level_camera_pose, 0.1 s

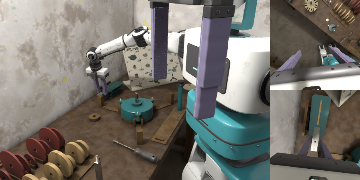R -219 567 1238, 9 98 17, 89 0 -46, 39. L 60 134 302, 0 100 0, -30 0 95, 128. Base. Camera 626, -1 41 91, 100 3 0
R445642559509598517589500454039 L515533326500600500470500595128 B500500500

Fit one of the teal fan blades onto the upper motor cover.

R445642559509598517589500454012
